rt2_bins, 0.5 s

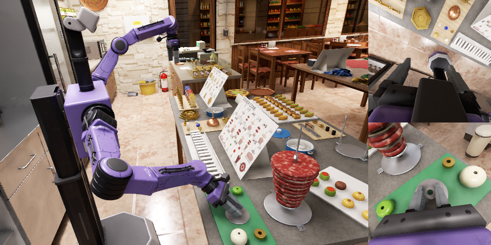R 475 -554 37, 55 -54 -64, -70 -71 0, 27. L 577 318 457, 0 0 -100, 0 -100 0, 94. Base. Camera 85 -1065 693, 33 85 -42, 92 -39 -6

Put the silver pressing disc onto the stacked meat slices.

0 129 128 161 128 128 128 255 128 128 128 128 128 128 0 128 128 128
